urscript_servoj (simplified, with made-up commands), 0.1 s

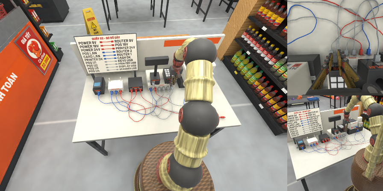R joints 29 33 25 75 0 48 -14, 611 -325 923, -1 0 -100, 26 97 0, 17. Torso joints 253. Base. Camera 43 162 1734, 54 -21 -82, -36 -93 0
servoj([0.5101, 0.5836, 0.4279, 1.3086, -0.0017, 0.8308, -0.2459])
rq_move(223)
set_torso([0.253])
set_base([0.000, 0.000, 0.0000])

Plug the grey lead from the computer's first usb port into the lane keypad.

servoj([0.5087, 0.5851, 0.4271, 1.3036, 0.0003, 0.8176, -0.2460])
rq_move(255)
set_base([0.000, 0.000, -0.0001])
